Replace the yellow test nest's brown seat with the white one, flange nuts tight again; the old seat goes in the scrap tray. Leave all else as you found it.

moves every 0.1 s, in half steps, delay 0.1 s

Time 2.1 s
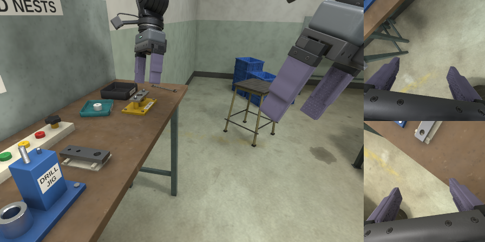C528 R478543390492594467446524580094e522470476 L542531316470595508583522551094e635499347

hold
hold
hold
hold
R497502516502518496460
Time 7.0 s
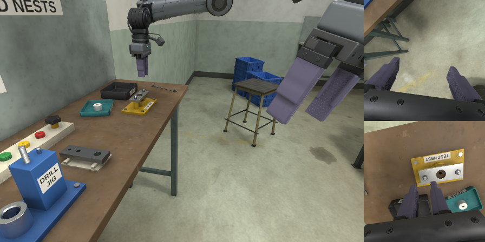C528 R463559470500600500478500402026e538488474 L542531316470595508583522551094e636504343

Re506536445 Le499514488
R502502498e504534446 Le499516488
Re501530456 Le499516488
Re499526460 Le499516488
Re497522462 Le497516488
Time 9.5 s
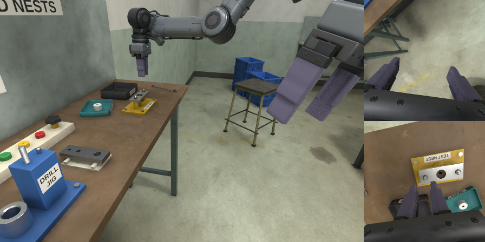C528 R463559470500600500478500402026e533509441 L542531316470595508583522551094e633521331

hold
hold
R500502500500520500500
R500506500500542500500e529518516
R500510502500562500500e546528525
R502514502500578500500e544524523
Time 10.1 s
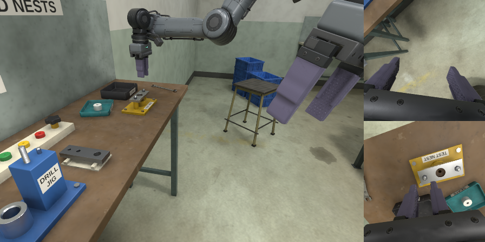C528 R463560470501600500451500413026e539512444 L542531316470595508583521551094e633521331

R500514500500588500500e531516518
R498512498500590502500e525512514
R498512500502592502500
R500514500500592500500
R500514500500592500500
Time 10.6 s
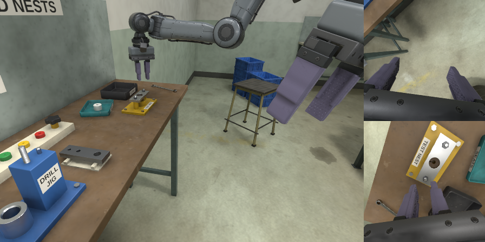C528 R463564470500600500404500473026e546515448 L542531316470595508583521551094e633521331

R498514498500592500500
R498514500500592500500
R500514500500590502500
R500514500502590502500
R500514500500592500500
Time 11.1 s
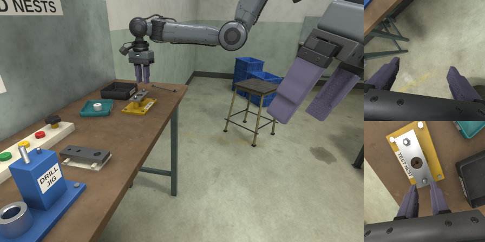C528 R463568470500600500418500558026e550517451 L542531316470595508583521551094e633521331

R498512500500592500500
R498514500500592500500
R500514500500592500500
R500514500500588500500
R498512500502572500500e488496503
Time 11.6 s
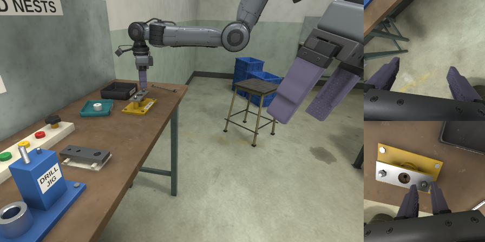C528 R462572470500600499502501600026e551517451 L542531316470595508583521551094e633521331

R498512500502552500500e484494501
R500518498500528500500e488496495
R502522498500510500474e491498491
R502514500
hold
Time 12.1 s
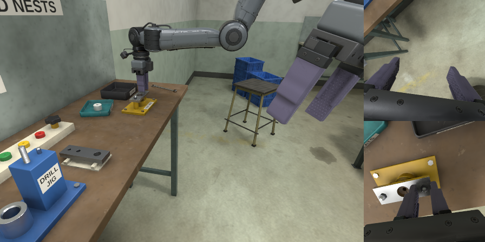C528 R462576470500600500528500596026e548516450 L542531316470595508583521551094e633521331

R498502502
hold
hold
hold
R500500500
hold
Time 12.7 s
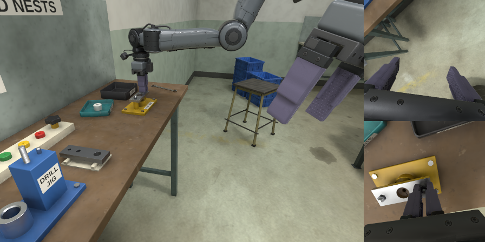C528 R462576470500600500527500596012e548516450 L542531316470595508583521551094e633521331

hold
R500500500500456500500
R500500502500410500500
R500500502500394500500
R500500502500392500500
R500500500500392500500
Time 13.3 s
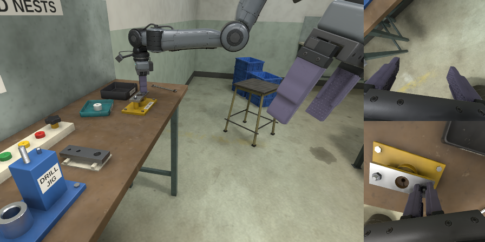C528 R462576470500600500445500584012e550517451 L542531316470595508583521551094e633521331

R500500500500392500500
R500500502500392500500
R500500502500392500500
R500500502500394500500
R500500500500394500500
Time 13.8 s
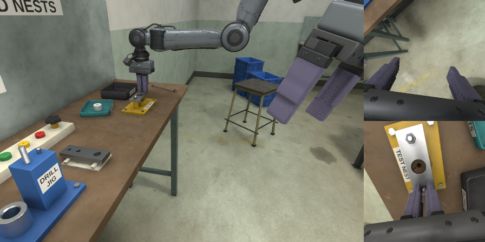C528 R462576470500600500400500506012e551517452 L542531316470595508583522551094e633521331

R500500500500394500500
R500500502500394500500
R500500502500394500500
R500500502500394500500e481492515
R500500500500392500500
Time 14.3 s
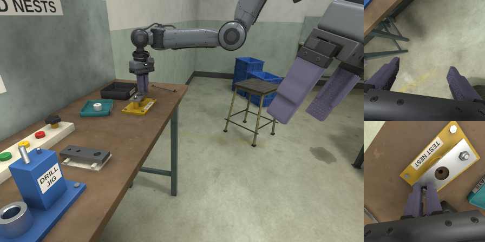C528 R462576470500600500452500412012e548516454 L542531316470595508583521551094e633521331

R500500500500394500500
R500500502502394500500
R500500502502394500500
R500500502500394500500
R500500500500394500500e484488523
